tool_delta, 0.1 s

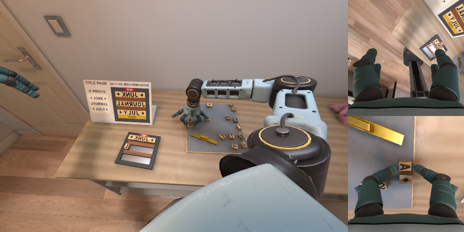R 90 558 429, 0 100 0, -100 0 6, 32, tips 19 -24 131, 19 24 131, -19 94 114, -19 -94 114. L -438 219 235, 0 100 0, 81 0 59, 112, tips 19 66 131, 19 -66 131, -19 -66 131, -19 66 131. Base. Head -36 50. Camera 601, 0 77 64, 100 0 0

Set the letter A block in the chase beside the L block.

R501500508500500500500t500500500i500501500m500500500r500500500 L500500500500500500500 B500500500
